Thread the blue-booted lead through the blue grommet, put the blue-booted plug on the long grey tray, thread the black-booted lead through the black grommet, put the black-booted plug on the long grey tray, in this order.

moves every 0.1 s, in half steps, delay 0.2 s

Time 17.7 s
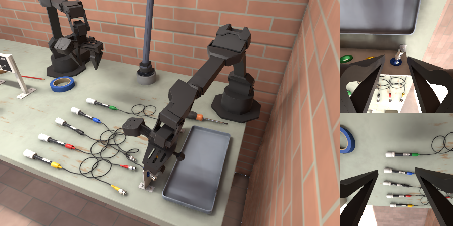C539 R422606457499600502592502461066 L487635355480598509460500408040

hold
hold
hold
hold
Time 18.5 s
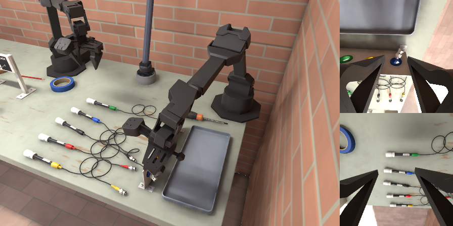C539 R422606457499600502592502461066 L487635355480598509460500408040

hold
hold
hold
L494490491499506506490
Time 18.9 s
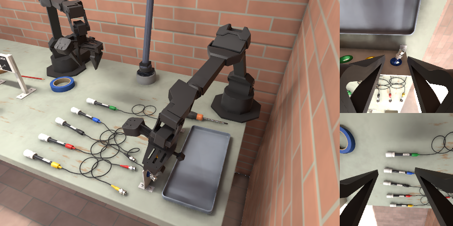C539 R422606457499600502592502461066 L487636355480598509460500408040

L488496488498514510500
L480510486499522514500
L478518486501526516500
L480524490502522513500
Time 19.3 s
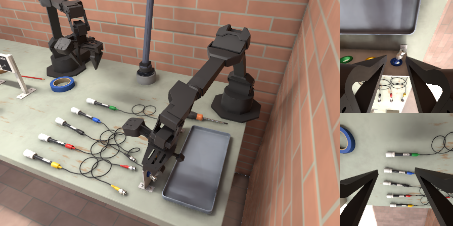C539 R422606457499600502592502461066 L486637355479597511455500411030

L484522497502516511500
L488510498
L491498496497506506470
L495494495
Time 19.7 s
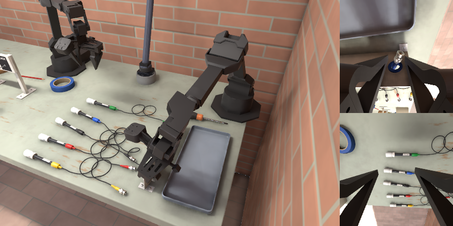C539 R422606457499600502592502461066 L484643355476596517445501417030

hold
hold
L497488495
L497488495497500504500
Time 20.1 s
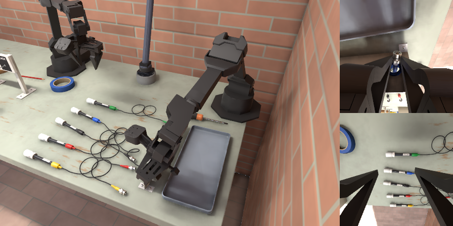C539 R422606457499600502592502461066 L483644355475595517443500418013

hold
hold
L506472491495496503500
L517458485493492505500
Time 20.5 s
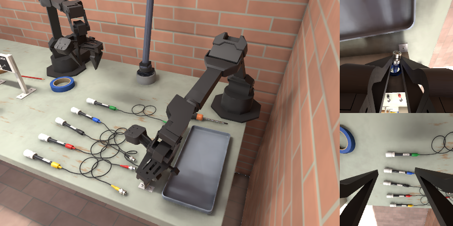C539 R422606457499600502592502461066 L483644355475595517443500418013

L535452478491486504500
L554450472491482504500
L572456467491482504500
L581468469491484504500
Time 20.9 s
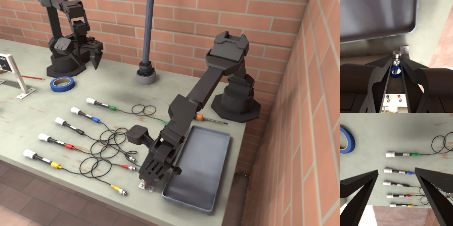C539 R422606457499600502592502461066 L487643354475596516447500415013

L587476470493486503500
L592478469493488505500
L592480467493488503500
L588486468493488503500
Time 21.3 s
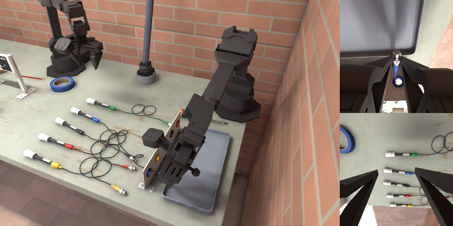C539 R422606457499600502592502461066 L500644351474596513453500412013

L577504472493488503500
L564522476496490501500
L545524480
L527518485498496502500
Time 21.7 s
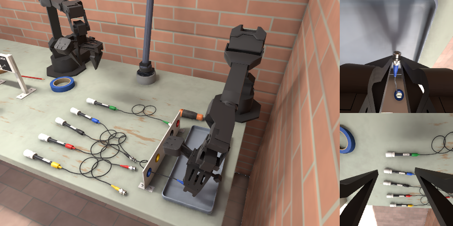C539 R422606457499600502592502461066 L512648347474596512458500409013

L514512491
L507504493500498502517
L503496494498498502500
hold
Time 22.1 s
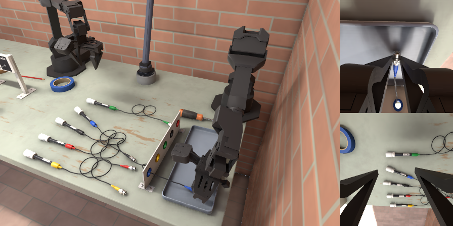C539 R422606457499600502592502461066 L515652346474596511460500409016

hold
hold
hold
hold
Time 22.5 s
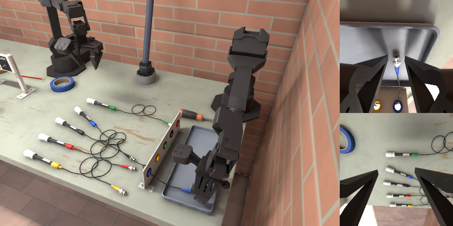C539 R422606457499600502592502461066 L516652346474596511460500408030

hold
hold
hold
L493446493492500500500
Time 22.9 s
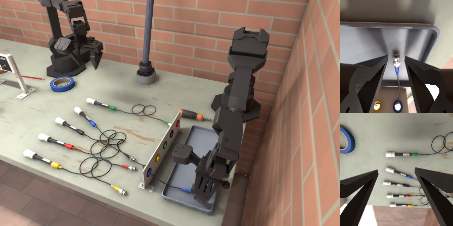C539 R422606457499600502592502461066 L516652346474596511460500408030

L483404493486502497500
L459372500480504488500
L427352510471510480500
L401358528469514472500
L386370541468516467520
